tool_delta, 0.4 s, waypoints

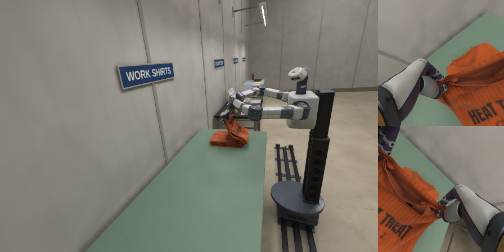R 385 550 1739, 5 100 -2, -95 6 29, 1, tips 12 35 125, 21 50 125, 8 52 127, -13 47 122, -27 49 109. L 287 550 1558, 5 100 -2, 93 -6 -36, 1, tips 19 -32 124, 21 -49 125, 3 -46 125, -13 -47 122, -28 -49 109. Base. Camera 795, -4 33 94, 99 11 0

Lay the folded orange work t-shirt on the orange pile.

R486613597515500499499t507537482i498480490m497487493r500501500l500500500 L507382596488500500499t500470488i498520490m503509495r500500500l500500500 B500500500
